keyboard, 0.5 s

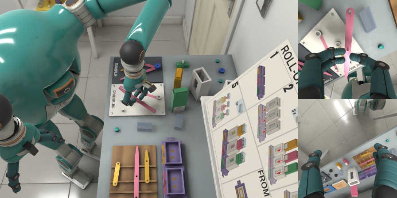R -283 613 244, 0 100 0, 49 0 87, 126, tips 0 -75 146, 12 74 147, -12 74 147. L -49 759 539, 1 100 0, -63 0 -78, 8, tips 0 13 129, 12 -12 131, -12 -12 131. Base. Camera 823, 0 81 58, 100 1 0

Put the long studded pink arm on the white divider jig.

L> d6 f24 w68 q16 j1 x8
